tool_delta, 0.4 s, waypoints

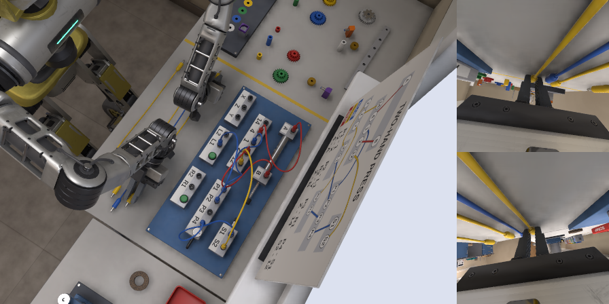R -173 1147 260, -40 64 -65, 85 1 -52, 11. L 54 1147 638, 39 63 67, -86 0 50, 11. Base. Camera 1163, 8 94 33, 100 -8 0

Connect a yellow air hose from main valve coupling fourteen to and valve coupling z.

R495500487500500500489 L493499492501500501489 B500500500
